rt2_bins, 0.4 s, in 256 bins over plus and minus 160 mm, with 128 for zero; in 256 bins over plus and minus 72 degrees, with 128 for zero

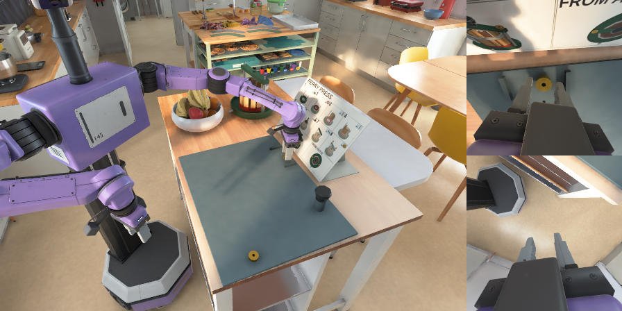R 441 -213 1033, 0 8 -100, 100 0 0, 38. L 632 443 938, 0 0 -100, 58 -82 0, 44. Base. Camera 899 -448 1674, -40 66 -64, 86 51 -1

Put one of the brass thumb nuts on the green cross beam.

0 128 128 128 128 128 128 152 128 128 124 128 128 128 136 128 128 128
